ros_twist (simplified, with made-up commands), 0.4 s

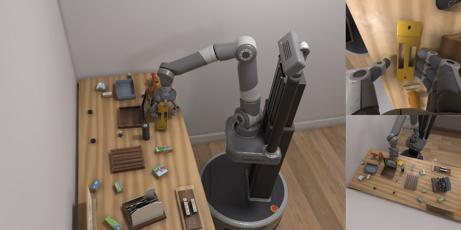R 510 -32 53, 5 1 -100, 100 5 5, 68, tips 0 -47 176, 30 44 178, 0 44 178, -30 44 178. Base. Camera 365 1373 1433, 5 -71 -71, -100 -8 1

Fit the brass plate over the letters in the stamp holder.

twist: {linear: {x: 0.022, y: 0.000, z: -0.043}, angular: {x: 0.00, y: -0.01, z: 0.01}}
gripper: {position: 0.068}
thumb: {thumb_x: 0.000, thumb_y: 0.000, thumb_z: 0.000}
index: {index_x: 0.000, index_y: 0.000, index_z: 0.000}
middle: {middle_x: 0.000, middle_y: 0.000, middle_z: 0.000}
ring: {ring_x: 0.000, ring_y: 0.000, ring_z: 0.000}
cmd_vel: {linear: {x: 0.000, y: 0.000}, angular: {z: 0.000}}
